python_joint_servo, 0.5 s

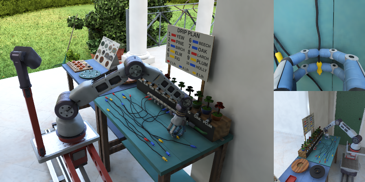R joints 116 56 77 -5 58 -18, -9 -558 0, 1 20 -98, -9 -98 -20, 0, tips 19 -8 131, 18 7 131, -18 11 130, -18 -12 130. Torso joints 408. Base. Camera -831 299 915, 73 -50 -46, -56 -83 0
arm.servo_j([2.023, 0.974, 1.347, -0.089, 1.007, -0.307])
arm.gripper.move(0.000)
arm.move_thumb(0.019, -0.008, 0.131)
arm.move_index(0.018, 0.007, 0.131)
arm.move_middle(-0.018, 0.011, 0.130)
arm.move_ring(-0.018, -0.012, 0.130)
torso.move(0.408)
base.move(0.000, 0.000, 0.000)

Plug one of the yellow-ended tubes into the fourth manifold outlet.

arm.servo_j([2.019, 0.951, 1.345, -0.093, 1.027, -0.325])
arm.move_thumb(0.019, 0.009, 0.118)
arm.move_index(0.018, -0.017, 0.112)
arm.move_middle(-0.018, -0.011, 0.114)
arm.move_ring(-0.018, 0.011, 0.114)
